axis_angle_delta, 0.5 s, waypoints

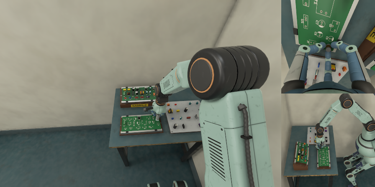R 451 65 30, 0 2 -100, 97 -26 -1, 18, tips 0 -16 146, 16 9 146, -15 9 146. Base. Camera 55 204 685, 68 -5 -73, -7 -100 0

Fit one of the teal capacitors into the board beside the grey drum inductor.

position: 0.2 -0.5 1.8; rotation: -0.02 -0.20 -0.98 1.0; gripper: 2.1; thumb: 0.0 -0.2 0.0; index: 0.1 0.0 0.0; middle: -0.1 0.1 0.0
base: 0.0 0.0 0.0
